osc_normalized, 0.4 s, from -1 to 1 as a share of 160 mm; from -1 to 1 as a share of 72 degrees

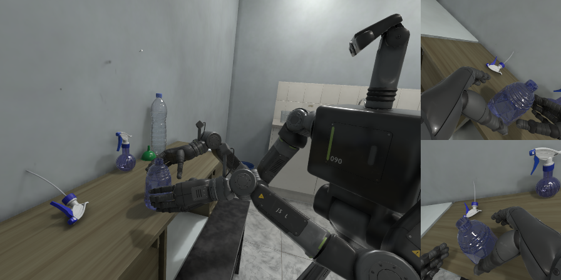R 542 -337 99, 59 59 -55, 71 -71 0, 96, tips 15 -13 123, 21 106 124, 4 106 126, -12 107 122, -27 102 104. L 547 -232 93, 24 -90 -37, -97 -26 0, 96, tips 15 12 123, 21 -106 124, 4 -106 125, -13 -107 122, -28 -104 102. Camera 711 301 385, -46 -86 -24, -89 45 7

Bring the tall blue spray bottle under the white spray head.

[-0.182, -0.189, -0.002, 0.001, 0.001, 0.006, -1.00, 0.000, 0.000, 0.000, 0.000, 0.000, 0.000, 0.000, 0.000, 0.000, 0.000, 0.000, 0.000, 0.000, 0.000, 0.000, 0.095, -0.374, -0.082, 0.000, 0.000, 0.000, -1.00, 0.000, 0.000, 0.000, 0.000, 0.000, 0.000, 0.000, 0.000, 0.000, 0.000, 0.000, 0.000, 0.000, 0.000, 0.000]
